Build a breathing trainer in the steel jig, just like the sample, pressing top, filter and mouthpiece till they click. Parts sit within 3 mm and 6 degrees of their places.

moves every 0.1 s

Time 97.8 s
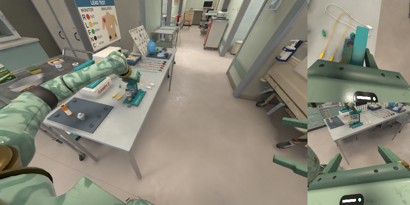C544 R577562281438545564565483574110e614592198 L470590388519577561596500471035e402561312

hold
hold
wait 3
L499499500
hold
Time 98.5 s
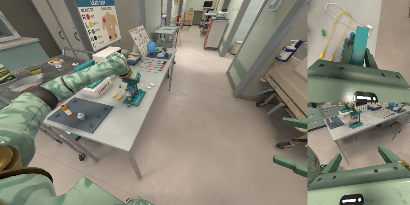C544 R577562281438545564565483574110e614592198 L470590388519577561596500471035e402561312

hold
hold
L493500501
L487501503
L484501504
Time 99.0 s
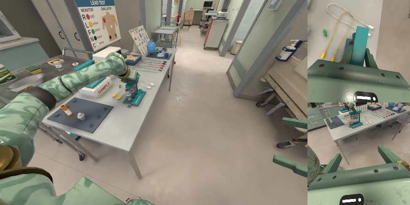C544 R577562281438545564565483574110e614592198 L467590389519577561596500471035e400561311

L484501504
L490501503
L496502501
L500504500
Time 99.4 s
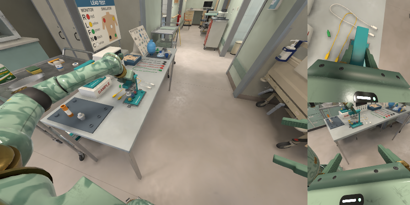C544 R577562281438545564565483574110e614592198 L463591390519577561596500471035e398560310

L500504499
L500503499
hold
hold
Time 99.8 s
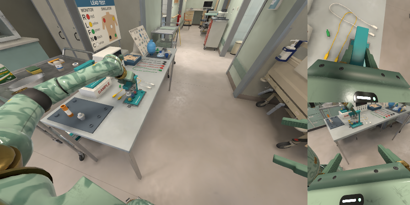C544 R577562281438545564565483574110e614592198 L463593390519577561596500471035e398561310

hold
L500501499
L500503499
L500505499
L500505500
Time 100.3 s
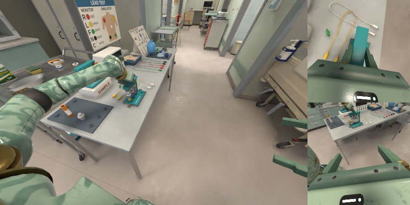C544 R577562281438545564565483574110e614592198 L463594390519577561596500471035e398561310

L500505500
L499506499
L499508499
L499510499499500501500
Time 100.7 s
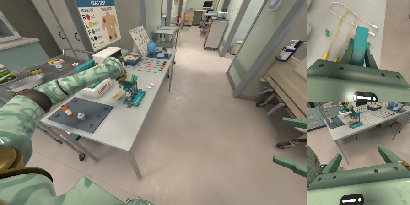C544 R577562281438545564565483574110e614592199 L463595390519576562596499471035e398562309

L500513499
L500515499
L500516499
hold
L500501500499500501500
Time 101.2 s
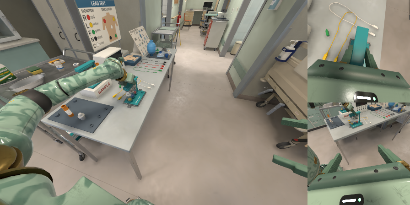C544 R577562281438545564565483574110e614593199 L463595391519575563596499471035e398562310

hold
hold
hold
hold
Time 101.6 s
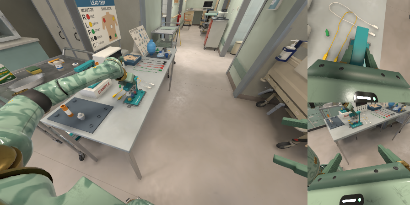C544 R577562281438545564565483574110e614592198 L463595390519576562596499472035e398562309

hold
L500501499499500501513
hold
hold
L499500499
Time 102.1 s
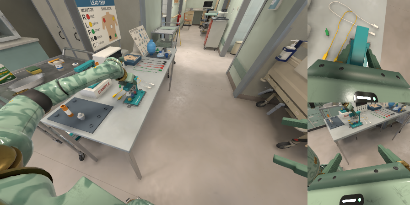C544 R577562281438545564565483574110e614592198 L463595390519576562596500471048e398562309

L499496499
L499488499
L496476497
L491465492500499500500
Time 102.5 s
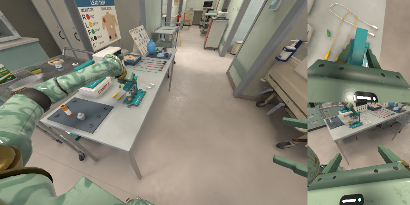C544 R577562281438545564565483574110e614592198 L462590389518576562596500471048e397560309

L479468484500498500500
L466484473499497500500
L457501466499497500500
L455510464500497500500
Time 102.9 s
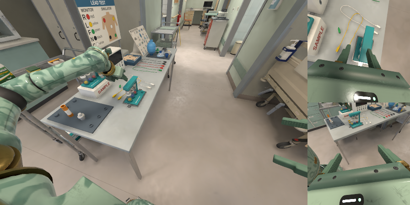C544 R577562281438545564565483574110e614592198 L450583379516577562597500475048e385552300

L455515464500497500497
L455517464499496500500
L454517463499496500500
L455516463499497500500
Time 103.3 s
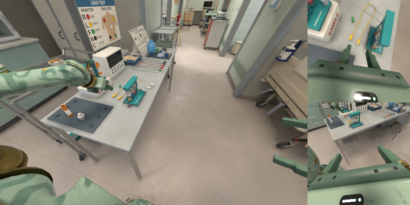C544 R577562281438545564565483574110e614592198 L431589364512576563598501480045e372537281

L455516463499497500500
L455516464499497500500e492466456
L455516464499497500500
L455516464500496500500
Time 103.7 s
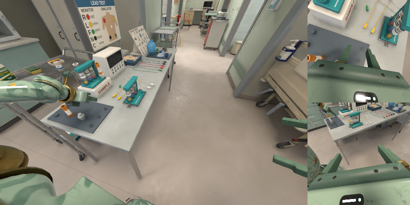C544 R577562281438545564565483574110e614593198 L413596349510577564599500485045e368522262

L458517465500496500500
L462518468499497500500e500492468
R500500500 L471519477499498500500
L484519488
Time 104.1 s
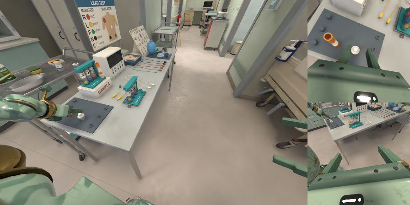C544 R577562281438545564565483574110e614593199 L397604337507577564599500489045e368518249

L495515495
L499507499
hold
hold
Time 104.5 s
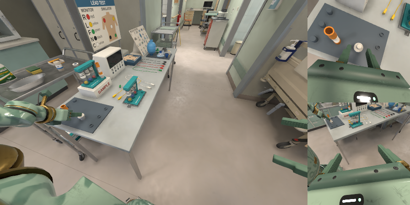C544 R577562281438545564565483574110e614592198 L396608335507577564599500489045e368521248

L501505502
L501511505
L501518508
L501521510
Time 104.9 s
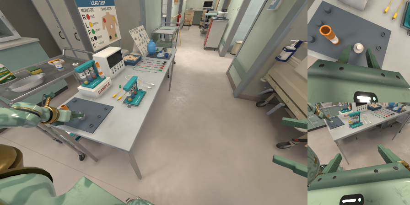C544 R577562281438545564565483574110e614593198 L396612337507577564599500489045e367525252

L501519509
L501514507
L500507503
hold
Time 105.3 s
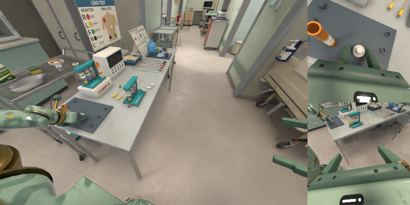C544 R577562281438545564565483574110e614592198 L397618340507577564599500489045e366530256

hold
hold
L500500500500500500460
L500499500500500499460
L500493500500500499460
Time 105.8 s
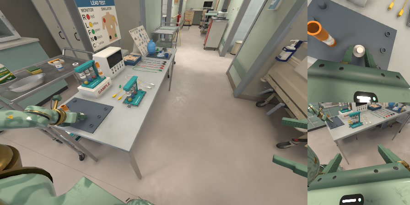C544 R577562281438545564565483574110e614592198 L397618340507577564599500489032e366530256

L503486500500499500500e500495494
L516484502500496500500
L531486505500493500500
L544492507500490500500
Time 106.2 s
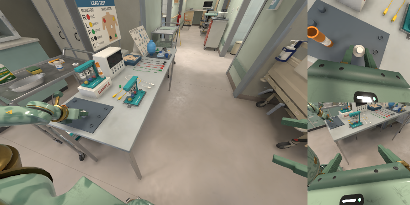C544 R577562281438545564565483574110e614593199 L403613341504577564600500495032e366530257

L550497508501488500500
L553498508501488500500
L553498508501488501500
L554498507500488501500
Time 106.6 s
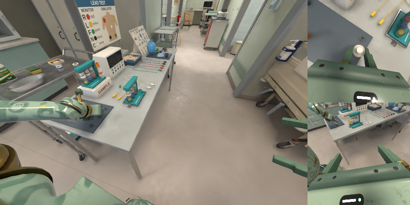C544 R577562281438545564565483574110e614592198 L425612345493577564599500512032e370541277

L554498508500488500500
L553499509501487500500e544527561
L552499510501487501500e552523558
L551498513501487501500e558518552
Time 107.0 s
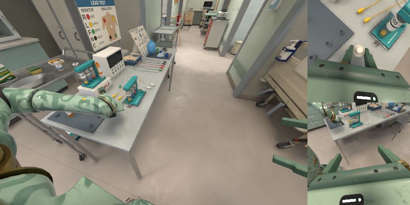C544 R577562281438545564565483574110e614592198 L447612348481577561595500530032e388552303

L550498517500487500500
L547498524501487500500
L544498531501487500500
L538499537500488500500
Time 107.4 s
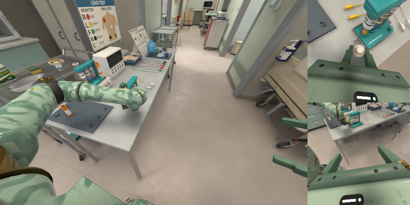C544 R577562281438545564565483574110e614592198 L467611358469577556588500548032e413557319

L532499542500489499500
L526498546501489499500
L520498548501490500500
L515498547501491500500
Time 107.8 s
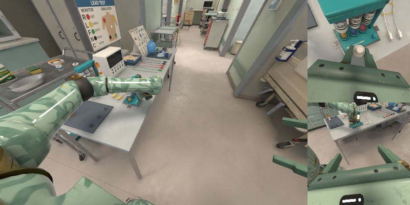C544 R577562281438545564565483574110e614592198 L479611377459577549578501562032e434558325

L512498544502493499500
L508498533502495499500
L504499521
L500499511501499500500
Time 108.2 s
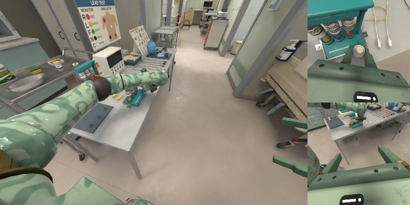C544 R577562281438545564565483574110e614592198 L483611391456577546573500569032e448558325

hold
hold
hold
L499500500
